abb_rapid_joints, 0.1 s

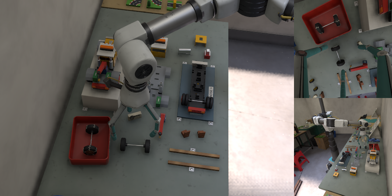R joints 93 18 -105 67 -85 74 -13, 626 -7 82, 4 2 -100, -48 -88 -4, 117, tips 0 -65 200, 56 33 200, -56 33 200. Torso joints 367. Camera 372 553 1016, 22 -58 -79, -92 -39 3
MoveAbsJ [92.8,18.0,-105.2,67.3,-84.7,74.3,-12.8], vmax, fine, tool0;
g_MoveTo 117.4;
Set_thumb [0.0,-65.2,199.7];
Set_index [56.2,32.8,199.9];
Set_middle [-56.1,32.7,199.8];
Set_torso [367.0];

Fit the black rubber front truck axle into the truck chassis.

MoveAbsJ [91.8,18.0,-106.0,67.2,-84.2,74.8,-2.6], vmax, fine, tool0;
g_MoveTo 117.5;
Set_thumb [0.0,-64.9,199.7];
Set_index [55.7,32.1,199.8];
Set_middle [-56.5,33.0,199.7];
